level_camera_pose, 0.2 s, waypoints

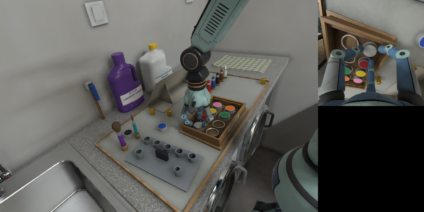R 89 419 500, 1 100 0, -62 1 79, 39, tips 0 -28 146, 24 14 146, -23 13 146. Base. Camera 475, -8 55 83, 99 15 0
R522605375501600500438501579039t500500500i500500500m500500500 B500500500

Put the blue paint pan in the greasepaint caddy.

R515600376501600500431501572041m499501500
